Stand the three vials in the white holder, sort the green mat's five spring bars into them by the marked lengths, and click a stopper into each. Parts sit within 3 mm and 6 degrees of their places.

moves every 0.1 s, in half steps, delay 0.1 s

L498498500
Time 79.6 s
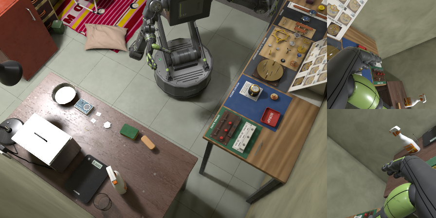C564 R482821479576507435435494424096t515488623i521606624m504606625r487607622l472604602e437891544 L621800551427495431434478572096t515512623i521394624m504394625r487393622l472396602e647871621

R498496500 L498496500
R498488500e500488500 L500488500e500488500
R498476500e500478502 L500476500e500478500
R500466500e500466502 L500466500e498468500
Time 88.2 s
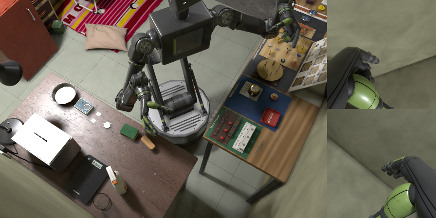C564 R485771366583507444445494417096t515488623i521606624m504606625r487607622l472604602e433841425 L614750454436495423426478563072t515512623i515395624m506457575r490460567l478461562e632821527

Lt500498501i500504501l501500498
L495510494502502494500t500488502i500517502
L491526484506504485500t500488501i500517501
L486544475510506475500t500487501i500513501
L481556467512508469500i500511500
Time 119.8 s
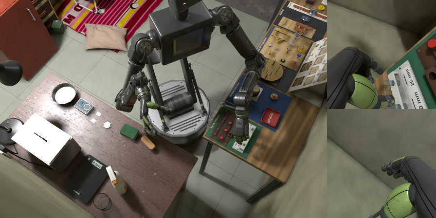C564 R485771366583507444445494417096t515488623i521606624m504606625r487607622l472604602e433841425 L587864383539590481538503592036t514487626i514416627m506457574r490460566l479461559e610835482

hold
hold
hold
L486502520498502499500t500495501i501505502
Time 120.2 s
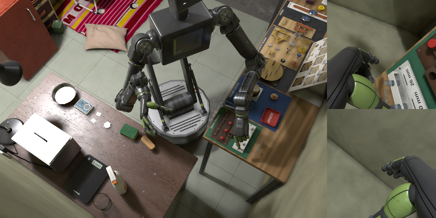C564 R485771366583507444445494417096t515488623i521606624m504606625r487607622l472604602e433841425 L587864383539590481538503592071t515511623i515395624m506457574r490460566l479461559e610835482

L471506541495502497500t500489501i501511501e507510525
L456508562495504494500t500486500i500512501e508518537
L448510574495506494500t500488497i500512497
L445516579495506494500t500489492i500512489
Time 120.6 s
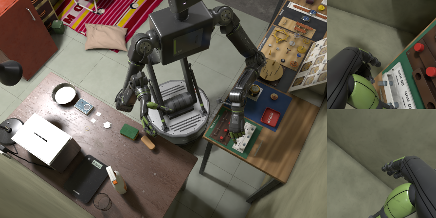C564 R485771365583507444445494417096t515488623i521606624m504606625r487607622l472604602e433841425 L581866390541589478540505592056t515502624i515405625m506456574r490460566l479461559e611837487

L446520577493504493500t501487484i501514483
L448530574493504493500t500490485i501511485
L453538567495504494500t500489489i501510492
L463536552496504495500t500489496i501510498
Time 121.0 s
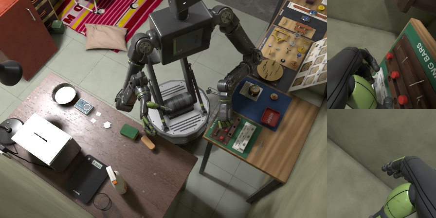C564 R485771366583507444445494417096t515488623i521606624m504606625r487607622l472604602e433841425 L570871406544585472544507590031t517486611i516422610m506456574r490460566l479461559e609844497

L474528538497502498500t501489499i501512500
L486514520498502499500t501490500i501512500
Lt501494500i501507500
Lt501496500i501505500
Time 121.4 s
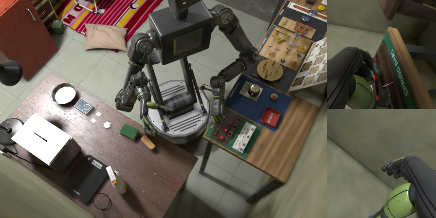C564 R485771366583507444445494417096t515488623i521606624m504606625r487607622l472604602e433841425 L564877414546583469546508589013t517474607i517435608m506457574r490460566l479461559e607849503

L502500501t500495500i500503500
Lt500499500i500501500
L500498503t500501499i501505499m500500498r500500499l500500499
Lt500504500i500501500m500500499
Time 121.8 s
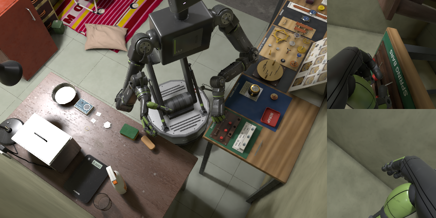C564 R485771365583507444445494417096t515488623i521606624m504606625r487607622l472604602e433841425 L564877414546583469546508588004t517468607i518440608m506457574r490460566l479461559e607849503

Lt500500499m499500500r500500501l500500501
L502510501t500496499i500501499m499500500r500500499l501500500
L504522501498498499500t500495500i500499500m500500501r500500501l500500501
L506524499t501500500i500501500
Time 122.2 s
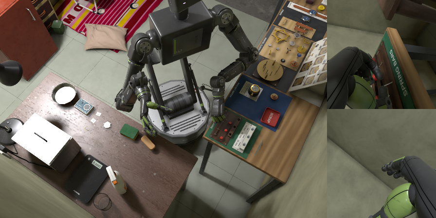C564 R485771366583507444445494417096t515488623i521606624m504606625r487607622l472604602e433841425 L564879414546583469546508589003t517468606i519442607m506457573r490460565l479461559e607849504

L504518498t500499499i500502499m500500499r500500499l500500499
L503510500t500501500i499500500m500500501r500500501l500500501
Lt500497499i500502499m500500499r500500499l501500500
Lt501495499i501503499m500500497r500500497l500499498
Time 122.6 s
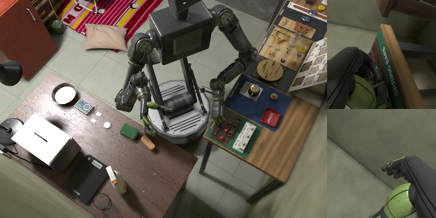C564 R485771366583507444445494417096t515488623i521606624m504606625r487607622l472604602e433841425 L565882414546583469545508589002t517466605i519443607m506457574r490460566l479461559e606850505

Lr500500497l501500497
Lt501496499i501504499m500500497r500500497l501500497
Lm500500497r500500497l501499498
Lt500500501i500501500m500500497l500500498
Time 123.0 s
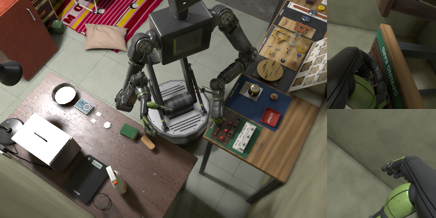C564 R485771365583507444445494417096t515488623i521606624m504606625r487607622l472604602e433841425 L565882414546583469545508589000t518462604i520446606m506457570r490460563l479461557e606850505

Lm500500497r500500497l500500498
Lt500500501m500499498r500499498l500500498
Ll500499499
Lt500499500i500501500
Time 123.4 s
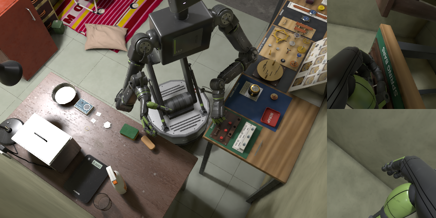C564 R485771366583507444445494417096t515488623i521606624m504606625r487607622l472604602e433841425 L565882414546583469545508589000t518461605i520447606m506456567r490459559l479460554e606850505

Li500502500r499499499
Lt500498500m500500499l500499499
Lt500499500i500501500l500500499
hold
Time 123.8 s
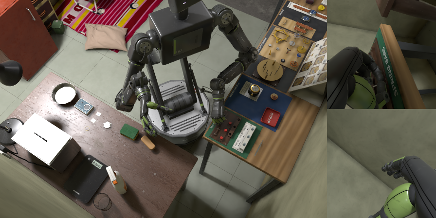C564 R485771366583507444445494417096t515488623i521606624m504606625r487607622l472604602e433841425 L565882414546583469545508589000t518461605i519448606m506456566r490459559l478459553e606850505

L500498503m500500501r500500501l501501501
L500496503t500501501i500499501m500500502r500500502
Lt500503501i499495501m500502504r501502503l500500502
L499496502t500505501i499493501m500502505r500501506l500501505
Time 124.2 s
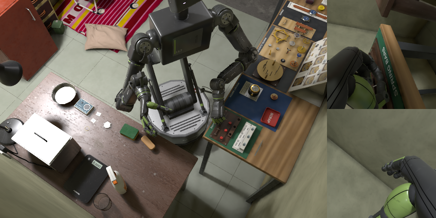C564 R485771365583507444445494417096t515488623i521606624m504606625r487607622l472604602e433841425 L565882414546583469545508589000t518461605i519447607m506456566r490459559l479460554e606850505

Lm500501505
Lm500500502r500500504
Lm500500502r500500502
Lm500499502l501500501
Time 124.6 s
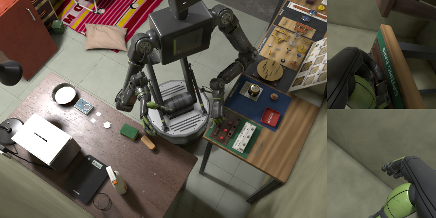C564 R485771366583507444445494417096t515488623i521606624m504606625r487607622l472604602e433841425 L565882414546583469545508589002t518465606i518440608m506457573r490460566l479461559e606850505

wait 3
Lm500500501
L502500504
hold
L500500503t499496500i500505500
hold
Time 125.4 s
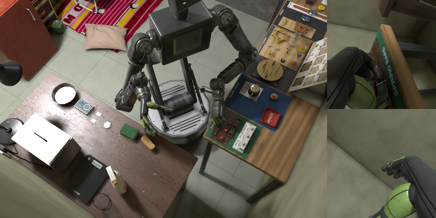C564 R485771366583507444445494417096t515488623i521606624m504606625r487607622l472604602e433841425 L565882414546583469545508589002t518465606i518440608m506457574r490460566l479461559e606850505

Lt500497501
Lt501498501i501505500
L502500501i501505500
Lt500497500
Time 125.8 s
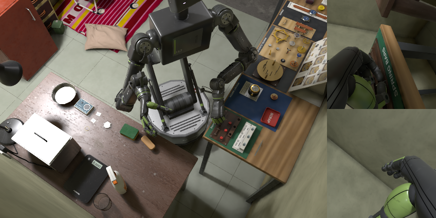C564 R485771366583507444445494417096t515488623i521606624m504606625r487607622l472604602e433841425 L565882414546583469545508589000t517462606i519445608m506457574r490460566l479461559e606850505

Lt500496500
Lt500500499
Lt500498498i500503498m500500499r500500499l500500499
Lt501497497i501504497m500500497r500500497l500500498
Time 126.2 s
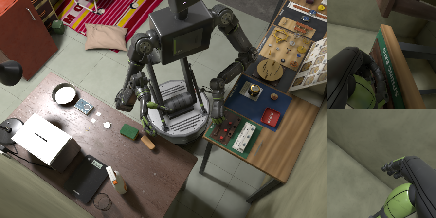C564 R485771366583507444445494417096t515488623i521606624m504606625r487607622l472604602e433841425 L565882414546583469545508589000t517460607i519448608m506457574r490460566l479461559e606850505

Lt501496497i501505497l500500497
Lm500500497r500500497
Lm500500497r500500497l501499498
Lm500500497r500500497l501499498
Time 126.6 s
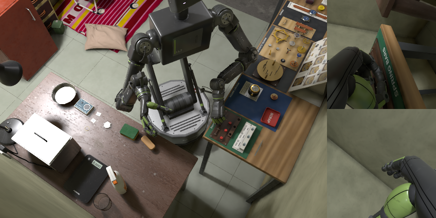C564 R485771366583507444445494417096t515488623i521606624m504606625r487607622l472604602e433841425 L565882414546583469545508589000t518461606i520448607m506457571r490460563l479461556e606850505

hold
L500496503t500497499i500504498m500500497r500499498l500500498
L497490505
L494484508m500499498
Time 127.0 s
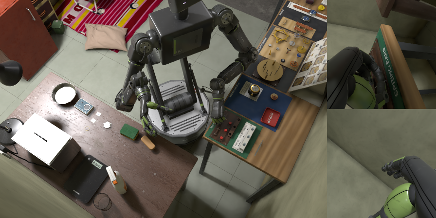C564 R485771366583507444445494417096t515488623i521606624m504606625r487607622l472604602e433841425 L565882414546583469545508589000t518460605i520449607m506457568r490460560l479460554e606850505

L493474507i501503498r500499499l500499499
L497470505t501498500i501502499
L499478502
Ll500500501
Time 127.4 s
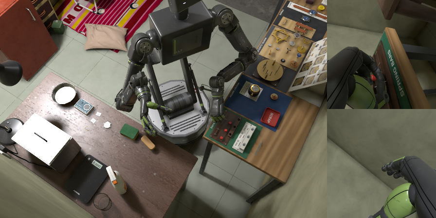C564 R485771366583507444445494417096t515488623i521606624m504606625r487607622l472604602e433841425 L563877415546583469545508589000t518460606i520449608m507456566r490458559l478459553e606849503

Lt500498499m500500501
hold
L500496503500500503500
L501490498500498510500
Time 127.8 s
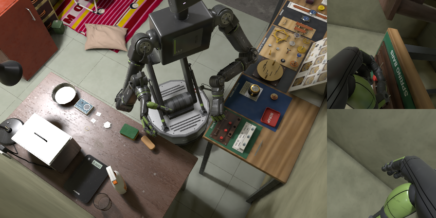C564 R485771366583507444445494417096t515488623i521606624m504606625r487607622l472604602e433841425 L563876415546583469545508589000t518460606i520449608m506456567r490458559l478459554e606849503

L505484493502496518500
L506478487503494527500
L509474484503492534500
L513474482504492537500
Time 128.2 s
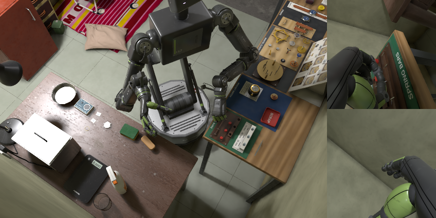C564 R485771366583507444445494417096t515488623i521606624m504606625r487607622l472604602e433841425 L564874413536589471542512590000t518460606i520449608m506456567r490458559l478459554e607848503

L514478480504492537500
L515480479504490537500
L517482480502490536500
L519486479503492534500
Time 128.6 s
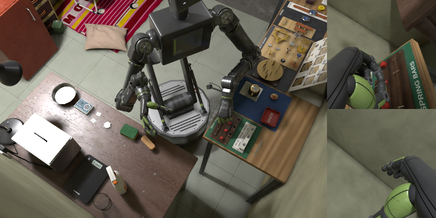C564 R485771366583507444445494417096t515488623i521606624m504606625r487607622l472604602e433841425 L565870409513596475531520593000t518460606i520449608m506456567r490458559l478459554e610846503

L520490478505492535500
L523492474504492537500
L526494474502490536500
L527494475503490534500
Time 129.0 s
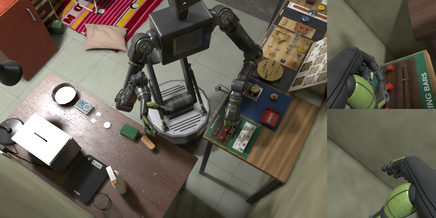C564 R485771366583507444445494417096t515488623i521606624m504606625r487607622l472604602e433841425 L569867403485597478518524595000t518460606i520449608m506456567r490458559l478459554e612844503

L526494474503492534500i500503498
L526494474502492536500
L524496476505490535500
L524496476505490535500
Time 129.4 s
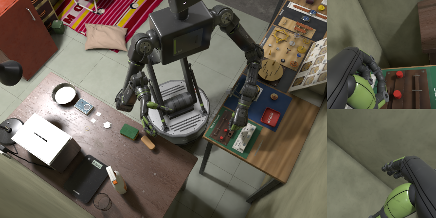C564 R485771366583507444445494417096t515488623i521606624m504606625r487607622l472604602e433841425 L574866397462590479505525597000t518460606i520449608m507456567r490458559l478459554e613843502

L523496474504492537500
L524496473502492536500
L524496473503490534500
L524496476505490535500
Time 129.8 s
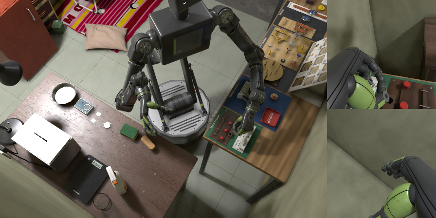C564 R485771366583507444445494417096t515488623i521606624m504606625r487607622l472604602e433841425 L578865391443579479494522597000t518460606i520449608m507456567r490458559l478459554e612843500

L522498476504490537500
L522498476504492537500
L522498476503492534500
L523498474503490534500
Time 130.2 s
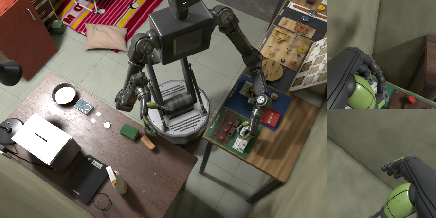C564 R485771366583507444445494417096t515488623i521606624m504606625r487607622l472604602e433841425 L582864385425562476482516597000t518460606i520449608m507456567r490458559l478459554e608845496

L521500473505490535500
L520502475505490535500
L517508475504492532500
L512512479503494527500
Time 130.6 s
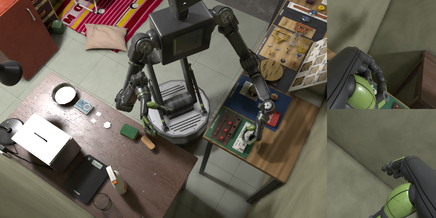C564 R485771366583507444445494417096t515488623i521606624m504606625r487607622l472604602e433841425 L587864379412539472472506596000t518460606i520449608m507456567r490458559l478459554e602845487

L506512485502494518500
L502508494500496510500
hold
hold
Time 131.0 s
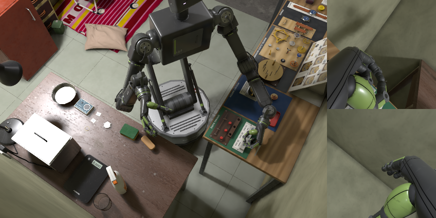C564 R485771365583507444445494417096t515488623i521606624m504606625r487607622l472604602e433841425 L588866375409528470469501595000t518460606i520449608m507456567r490458559l478459554e600845484

hold
hold
L500500503
L504504505
L505508506501500498500
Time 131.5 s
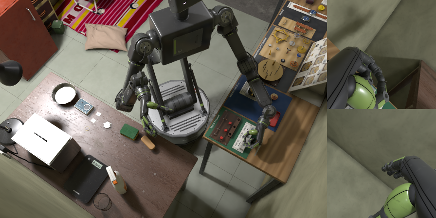C564 R485771366583507444445494417096t515488623i521606624m504606625r487607622l472604602e433841425 L588866376409529470469501595000t518460606i520449608m507456567r490458559l478459554e600845484

L508512506
L508510506503500500500
L505504503
L500500503t500499500
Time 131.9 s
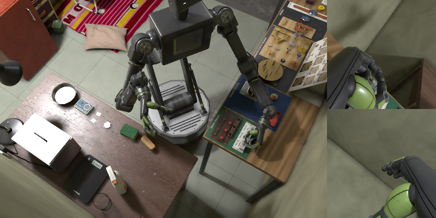C564 R485771366583507444445494417096t515488623i521606624m504606625r487607622l472604602e433841425 L590869376409530470468500595000t518460606i520449608m507456567r490458559l478459554e600845484

Li500501499
Lt500501500i500499500
Lt500504500i500497500
Lt500506500i500495500
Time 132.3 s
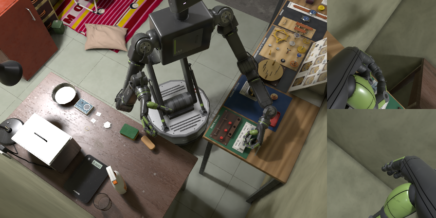C564 R485771366583507444445494417096t515488623i521606624m504606625r487607622l472604602e433841425 L590869376409530470469500595000t518461606i519448608m507456567r490458559l478459554e600845484

Lt500506500i499491500m500501503r500500502l500500502
Lm500501505r500500503
Lm500500505r500500504
Lm500500504l500500502
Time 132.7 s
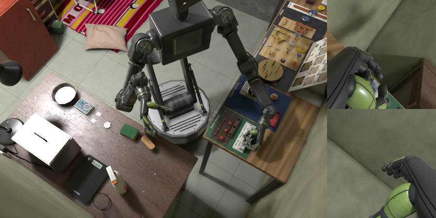C564 R485771366583507444445494417096t515488623i521606624m504606625r487607622l472604602e433841425 L590869376409530470469500595004t517467606i519439608m507457571r490458562l478459556e600845484

hold
Lm500500502r500500502
Ll500500501
hold
Lr500501501l500501501
Lr500501502l501502502
L500494503498500499500t500499500
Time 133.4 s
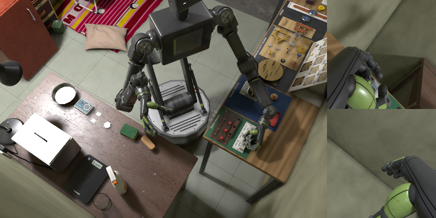C564 R485771366583507444445494417096t515488623i521606624m504606625r487607622l472604602e433841425 L590869376409530470469500595005t517467606i519439608m507456574r490459565l478460559e600845484

L496478509499502494500t500498499i500503499m500500499r500501500l501501500
L490466518498504489500t500498500i500502500m499500500l501500500
L485472529498506479500t500498499i500502499r500500499
L483488539499510470500t500496499i500503499m500500498r500499498l500499498e532498542
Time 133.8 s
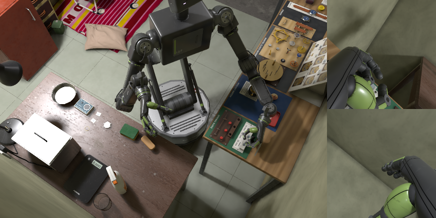C564 R485771366583507444445494417096t515488623i521606624m504606625r487607622l472604602e433841425 L588865380412538472471504596002t518465606i519441607m506457574r490460566l479461559e603846489

L480496542498512464500t500501500i500501500m501500500r499500500l500500501
L479500544498512464500t500499499i500502499m500500499r500500499l500500499
L477500543498512464500t500503501i500499501m500500502r500500502l500501501
L477500543498512464500t500500501r500500501l500500501
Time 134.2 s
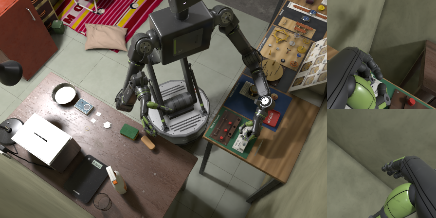C564 R485771366583507444445494417096t515488623i521606624m504606625r487607622l472604602e433841425 L584866389423560479481511598000t517464605i519442607m506457573r490460565l479461559e610845498

L477498543498512464500
L477498543498512464500
L477500543499512463500
L477504543499512463500
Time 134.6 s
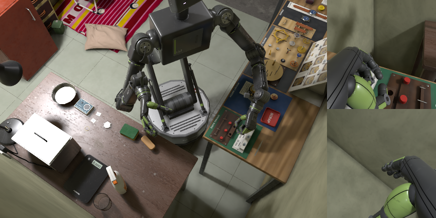C564 R485771366583507444445494417096t515488623i521606624m504606625r487607622l472604602e433841425 L580867398440578484493515599001t518465606i519441608m506457574r490460566l479461560e615842505

L477504543498512464500
L476506544498512464500
L475510543498512464500
L475516543498512464500
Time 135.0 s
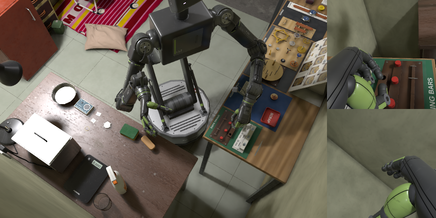C564 R485771366583507444445494417096t515488623i521606624m504606625r487607622l472604602e433841425 L576869406459590486504517598001t518465606i519441608m506457574r490460566l479461560e617841508

L475520543498512464500
L473520542500512466500
L478516536501510471500
L484512526499508480500
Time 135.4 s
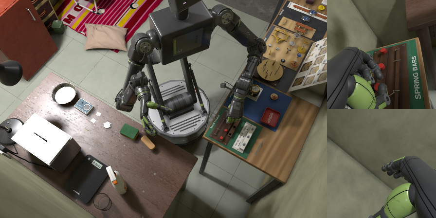C564 R485771366583507444445494417096t515488623i521606624m504606625r487607622l472604602e433841425 L571874415483598488517515597001t518465606i519441608m506457574r490460566l479461560e617842512

L491506513498504489500
hold
hold
L500498503
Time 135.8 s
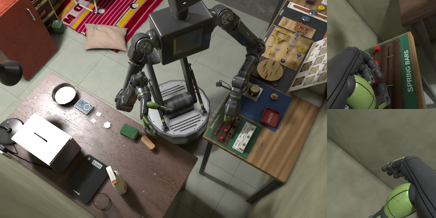C564 R485771366583507444445494417096t515488623i521606624m504606625r487607622l472604602e433841425 L570875417490599488520514597001t518465606i519441608m506457574r490460566l479461560e616843512

L499500502
L495510504503500500500
L489520505
L490522503
L495518504
